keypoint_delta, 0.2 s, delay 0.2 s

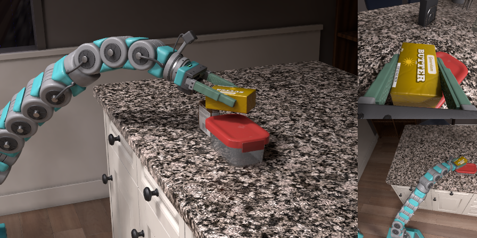R 118 380 1231, 84 34 -41, -44 0 -90, 61. Camera 1409, -1 33 94, 100 3 0

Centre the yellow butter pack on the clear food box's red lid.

R507509459497499498502499506
